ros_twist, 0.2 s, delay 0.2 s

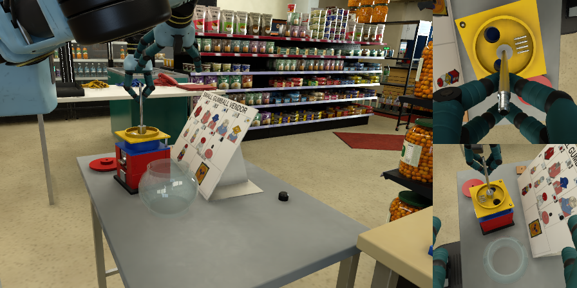R 365 -96 396, 16 73 -66, 98 -21 0, 112, tips 19 -70 129, 19 69 130, -19 69 130, -19 -70 129. L 366 157 271, 0 0 -100, -99 15 0, 0, tips 18 3 129, 19 -5 128, -19 -5 130, -19 4 130. Base. Camera 81 -808 432, 49 82 -30, 87 -50 3

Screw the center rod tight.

right_twist: {linear: {x: 0.000, y: 0.000, z: 0.000}, angular: {x: 0.00, y: 0.00, z: 0.00}}
right_gripper: {position: 0.112}
right_thumb: {thumb_x: 0.000, thumb_y: 0.000, thumb_z: 0.000}
right_index: {index_x: 0.000, index_y: 0.000, index_z: 0.000}
right_middle: {middle_x: 0.000, middle_y: 0.000, middle_z: 0.000}
right_ring: {ring_x: 0.000, ring_y: 0.000, ring_z: 0.000}
left_twist: {linear: {x: -0.002, y: -0.001, z: -0.003}, angular: {x: 0.00, y: 0.01, z: -0.10}}
left_gripper: {position: 0.000}
left_thumb: {thumb_x: 0.000, thumb_y: 0.000, thumb_z: 0.000}
left_index: {index_x: 0.000, index_y: 0.000, index_z: 0.000}
left_middle: {middle_x: 0.000, middle_y: 0.000, middle_z: 0.000}
left_ring: {ring_x: 0.000, ring_y: 0.000, ring_z: 0.000}
cmd_vel: {linear: {x: 0.000, y: 0.000}, angular: {z: 0.00}}
